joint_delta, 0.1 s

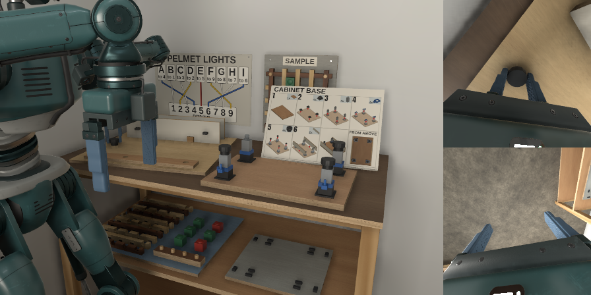R joints 101 48 -90 89 -83 98 -138, 502 -264 273, 0 0 -100, 0 100 0, 110. L joints 122 81 92 96 88 56 -51, -173 574 35, 0 0 -100, 81 58 0, 39. Torso joints 420. Base. Camera 827 -706 462, -35 89 -29, 93 37 0

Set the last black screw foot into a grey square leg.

L499489499510500502503491 B500500500
